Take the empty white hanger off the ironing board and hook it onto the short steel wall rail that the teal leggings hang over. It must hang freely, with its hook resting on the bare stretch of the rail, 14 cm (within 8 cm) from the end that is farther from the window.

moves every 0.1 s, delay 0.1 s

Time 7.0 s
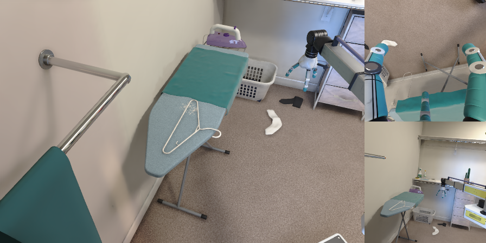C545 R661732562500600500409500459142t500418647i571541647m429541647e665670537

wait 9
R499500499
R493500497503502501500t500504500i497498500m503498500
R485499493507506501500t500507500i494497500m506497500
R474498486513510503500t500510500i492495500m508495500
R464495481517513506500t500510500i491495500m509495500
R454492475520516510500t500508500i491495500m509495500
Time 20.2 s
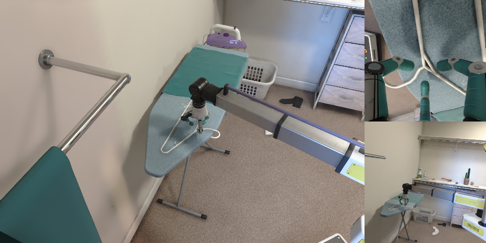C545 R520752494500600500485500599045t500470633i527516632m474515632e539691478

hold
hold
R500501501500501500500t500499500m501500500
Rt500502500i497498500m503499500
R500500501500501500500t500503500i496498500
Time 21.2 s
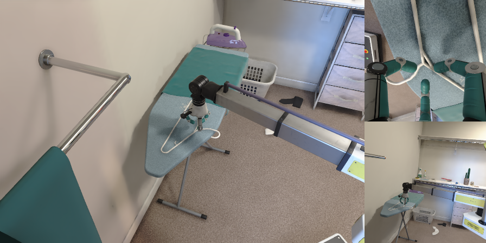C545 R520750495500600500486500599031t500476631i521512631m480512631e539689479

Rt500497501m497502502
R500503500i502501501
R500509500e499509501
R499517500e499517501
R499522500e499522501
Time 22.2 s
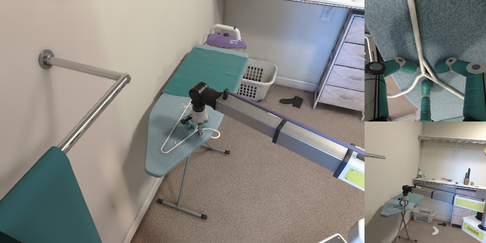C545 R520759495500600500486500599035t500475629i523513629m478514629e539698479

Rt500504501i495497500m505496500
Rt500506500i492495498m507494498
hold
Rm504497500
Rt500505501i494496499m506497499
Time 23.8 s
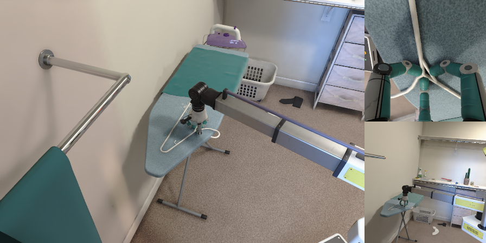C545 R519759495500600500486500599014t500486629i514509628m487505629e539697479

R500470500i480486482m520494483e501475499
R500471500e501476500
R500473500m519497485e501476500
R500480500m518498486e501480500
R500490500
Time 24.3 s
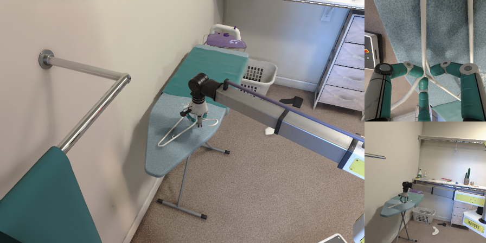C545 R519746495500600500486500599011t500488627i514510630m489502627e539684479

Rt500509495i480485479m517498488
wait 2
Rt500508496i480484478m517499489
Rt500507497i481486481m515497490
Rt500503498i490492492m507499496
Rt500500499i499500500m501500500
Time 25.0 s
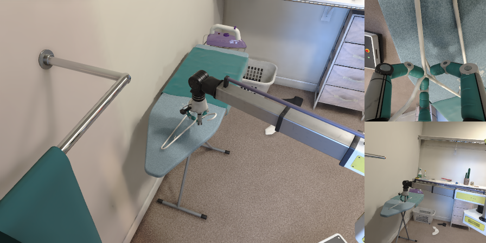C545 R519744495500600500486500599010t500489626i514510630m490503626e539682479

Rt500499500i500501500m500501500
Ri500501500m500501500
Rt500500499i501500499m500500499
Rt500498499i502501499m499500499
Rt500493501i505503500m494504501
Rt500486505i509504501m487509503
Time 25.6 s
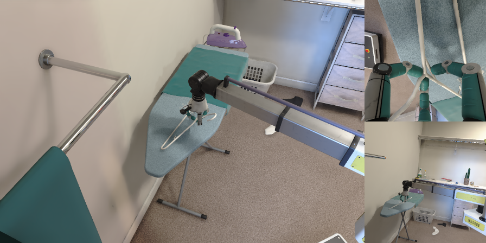C545 R519744495500600500486500599015t500486626i517511630m488504627e539682479

Rt500486506i510504502m486510505
Ri506502502m491507504
hold
hold
Rt500499500
hold
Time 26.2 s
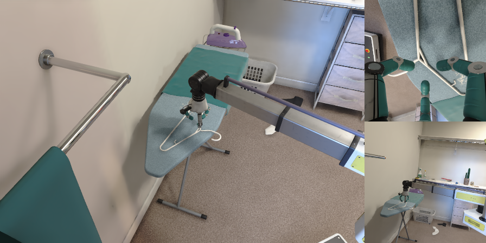C545 R519744495500600500486500599044t500470633i526516633m475515632e539682479

hold
R502499498500503500500i498498500m502499501
R504499496500507500500t500504500i497498500
R506500494500509500500t500506499i495497498m505497498
R506500494500508500500t500502500i499499500m501499500
R504500496500505500500t500502499i496498498m504498498
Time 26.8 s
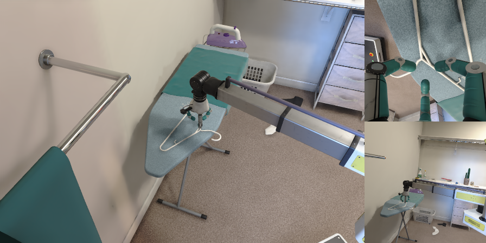C545 R521744493500600500495500600036t500474632i523513632m478513632e540682478

Rt500499501i500500501m499501501
hold
hold
hold
R500502500
R500509500e500509501
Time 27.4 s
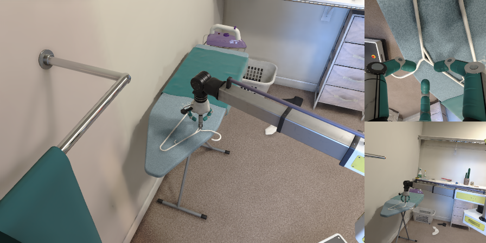C545 R522743493500600500498500600036t500473633i522513633m477513633e541682477

R500518500e500517501
R500525500e500523501
R500528500e500524501
R500529500e500524501
R500526500e500524501
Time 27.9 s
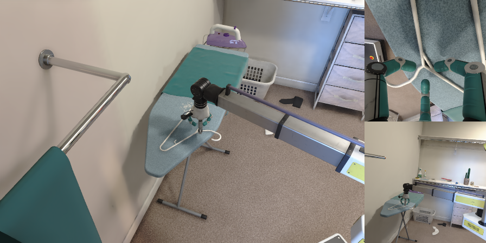C545 R522753493500600500498500600037t500473633i522513633m477513633e541690477

R500520500e500520501
hold
Ri502501502
Rt500499502i501500502m499499502
R499503501500500500500t500502501i497498500m503497500
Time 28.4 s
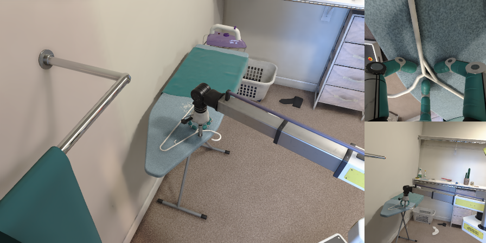C545 R522759492500600500499500600035t500475630i522513630m478514630e541698477

Rt500505500i492495498m507495498
Rt500507499i490494496m510493496
R499502502t500512496i485491491m515491491
Rt500515494i481489487m519489487
Ri484491489m516492489
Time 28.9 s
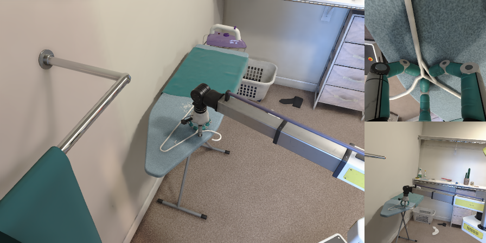C545 R522759492500600500498500600017t500482627i514508626m486507627e541698477

Rt500513494i482490488m517492488
Ri481490487m518492487
Rt500513493i481489486m518492486
hold
hold
R500496501e500495500
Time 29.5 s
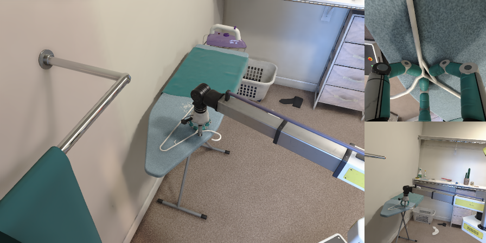C545 R522759493500600500498500600014t500485628i514508627m487505628e541698477

R500487501e500486501
R500477501i480488485m519493485e500479501
R500471500e500476500
R500470500i480488483m519494485e500476500
R500471500e500476500
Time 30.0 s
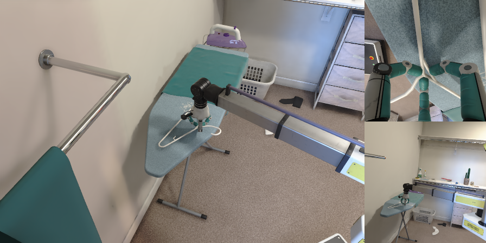C545 R522751493500600500499500600013t500486628i514509629m488504628e541691477

R500476500i479487482m519495485e500476500
R500484500e500485500
hold
hold
R500501494499504499500i479487481m519496485
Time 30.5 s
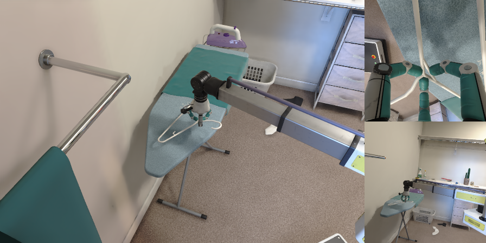C545 R522743493500600500498500600013t500486628i514509629m488504628e541681477

R499500485498509498500
R499500470496515495500
R501499456494521492500
R501497443491525490500m519497485
R500494433488526489500
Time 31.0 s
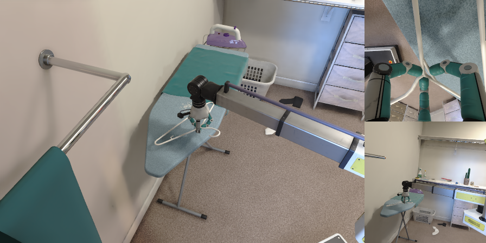C545 R522743479507599493523506597013t500486628i514509629m488504628e538682470

R496491426485526489500
R492489422483526490500t500510493i479486480m519498485
R487485419480526491500
R482481416478525493500
R474477416477525495500
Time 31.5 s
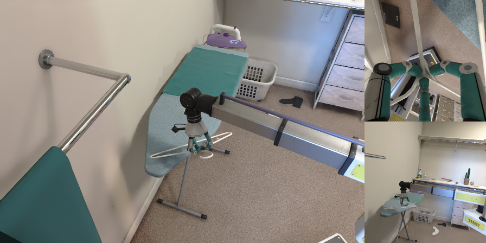C545 R519737439514591460565522573013t500486628i515509629m488505628e532682452

R469473417476524496500
R463468420474523498500
R458463424473523501500t500509494m519499486
R454459429473523503500
R452454434473522505500
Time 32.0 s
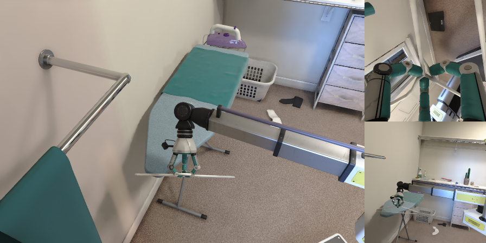C545 R501722397495565424587540528013t500486628i515509629m488505628e528682434

R451450442472521508500
R452446449472520510500
R454443456473519512500i479487481m519499486
R458441462473518513500
R465442470475516514500
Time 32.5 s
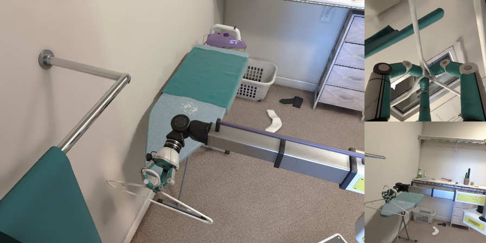C545 R477696369461523411582553477013t500486628i515509629m488505628e525682417

R473445477477514514500
R483456484482510512500
R491469490488506509500t500509495m519500487
R496483496494503505500
hold
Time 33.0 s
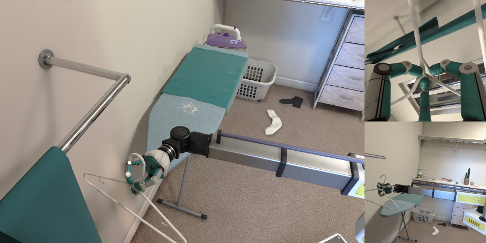C545 R467674359446487417566554448013t500486628i515509629m489505628e525682404

R499498501499501501500
R500499501
hold
R500498501t500508495i479487480m519500487
R500494501e499495501
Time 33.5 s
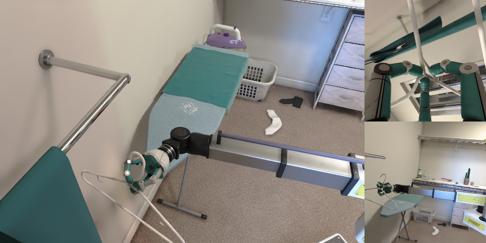C545 R467673360445486418565554447013t500486629i515509629m489506628e525682403

R500488500e500488500
R501481500e500481500
R501475500e499478500
R500470500e499476500
R500471500i478487479m519501488e499476500
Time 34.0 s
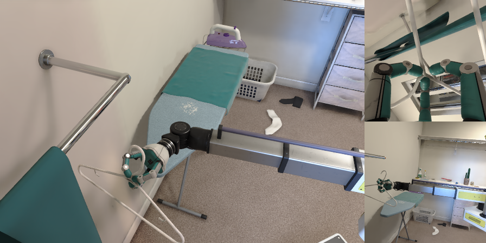C545 R467665360445485418565554447013t500486629i516508629m489506628e525675403

R500472500e499476500
R500473500e499476500
R500473500e499476500
R500473500e499476500
R500474500e500476500
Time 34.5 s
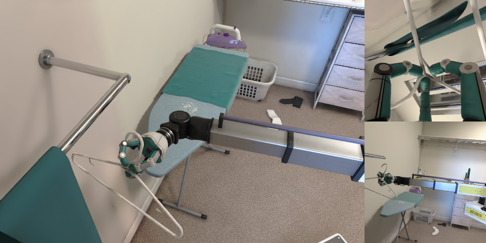C545 R467652360445484418565554446013t500486629i516508629m489506628e525663403

R501473500e500476500
R501474500e500476500
R500473500t501507495i478487478m518501488e500476500
R500474500e499476501
R500474500e499476500
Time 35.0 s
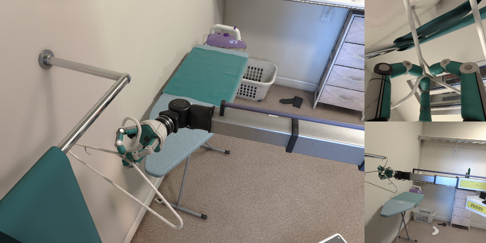C545 R467639360445484418565554446013t500486629i516508629m489506628e525650403

R501477500e500476501
R500482500e500478501
R500489501e500486501
hold
hold
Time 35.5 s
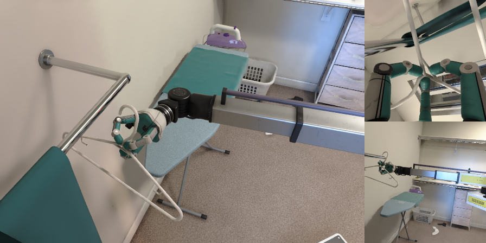C545 R467630360445486418565554447013t500486629i516508629m490506628e525639403

Rt501507496i477488478m517501489
hold
hold
R492497506495501495500
R484495512491503491500
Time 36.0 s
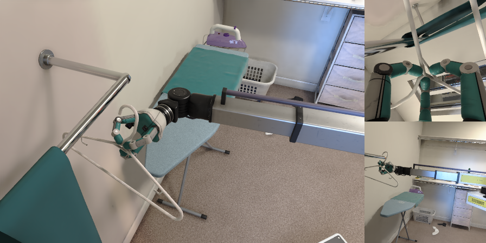C545 R467631360445486418565554447013t500486629i516508629m489506628e525639403

R479493516491503493500
R481492515495501499500
R484491513497500502500
R487492511497500502500
R488492511497500502500
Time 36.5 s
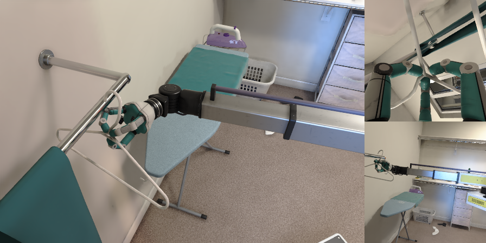C545 R457627367442480421567543439013t500486629i516508629m489506628e518639407

R487494511t501506496i477489477m516501490
R486501510501499500500
R487508507504497498500
R491513504506495496500
R495515503506494495500
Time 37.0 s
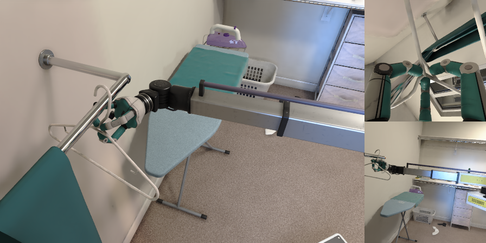C545 R451628371444481419569544442013t500486629i516508629m489506628e510639412

R498515502507494495500
R500515501507494496500
R501513500506494497500
R502512500504494498500
R501509500503495498500
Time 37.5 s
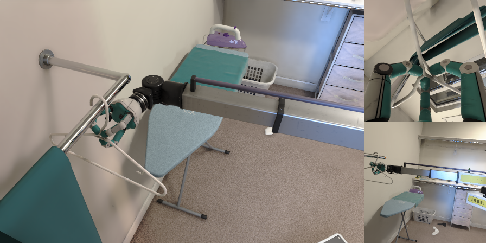C545 R450635372452494413577544454013t500486629i516508629m489506628e504639417

R501506500503496499500
hold
R501500500501499500500
hold
Rt501506497i476489477
hold
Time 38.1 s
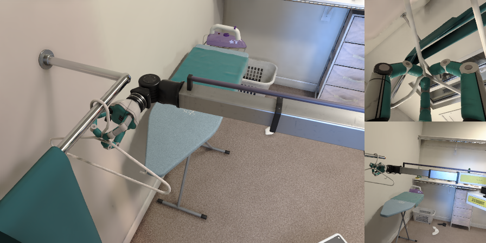C545 R451637372456497410580545459013t500486629i516508629m489506628e502639418

Rt501503499i486494490m508499496
Rt500500499i499500500m501500500
Rt500499500i500499500m500501500
Ri501500500m500501499
Rt500499499m500501499
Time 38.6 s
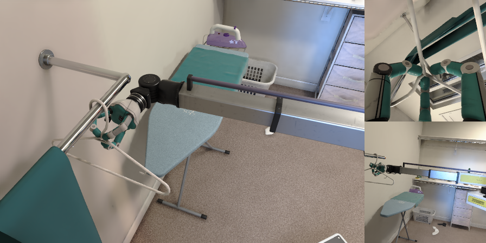C545 R451637372456497410580545459015t500485629i517509630m488506629e502639418

Ri500500499m499501499
Rt500494500i504502499m495503500
Rt500489502i509506501m489506502
Rt500487504i511508504m488507504
Ri509506504m491505503
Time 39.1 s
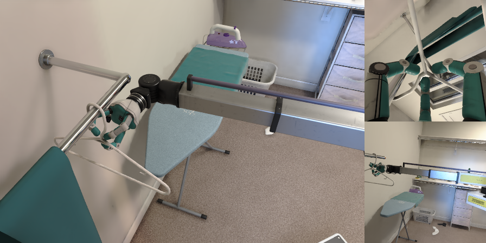C545 R451637372456497410580545459027t500479629i521511630m483510629e502639418

Ri503502502m495503502
Ri499500500
R501500501i498499499
R502500503
R503500507
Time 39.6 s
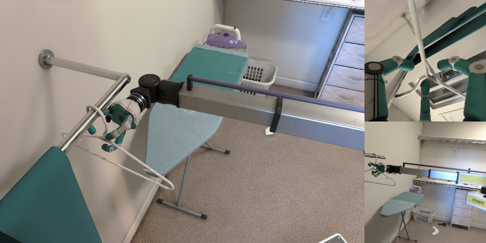C545 R451637372456497410580545459045t500470633i527516633m475515632e502639418

R504500511i499499500
R507500515
R511500519
R517500522
R523500523
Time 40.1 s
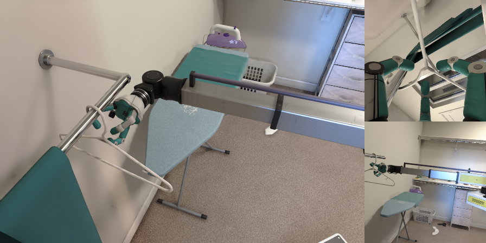C545 R454637378456497410580545460044t500470633i526515632m474515632e504639424

R530500520
R538499516
R544499509
R547500503
R543500498
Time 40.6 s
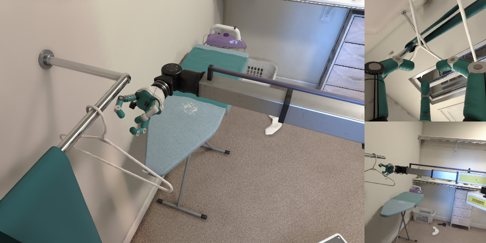C545 R470637387456497410580545459044t500470633i526515632m474515632e520639432

R534500495
R521500496
R509500498
hold
hold
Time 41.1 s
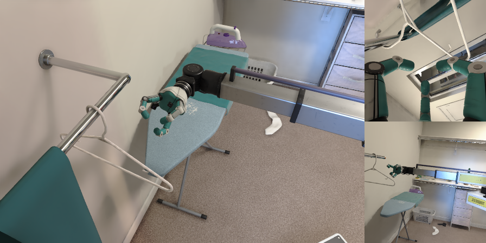C545 R485637386456497410580545459044t500470633i526515632m474515632e534639430

hold
hold
hold
hold
hold
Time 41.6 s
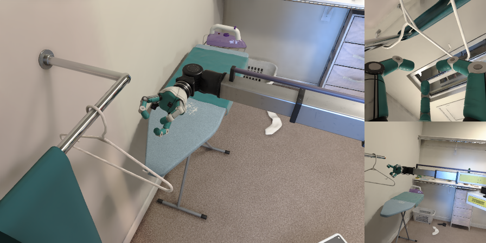C545 R484637386456497410580545459044t500470633i526515632m474515632e534639430

hold
hold
hold
hold
hold
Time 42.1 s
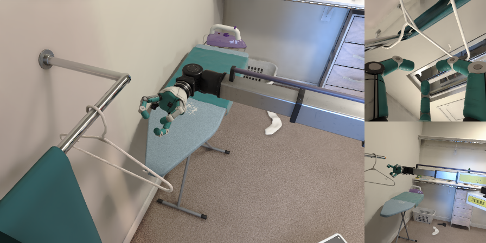C545 R484637386456497410580545459044t500470633i526515632m474515632e534639430

done
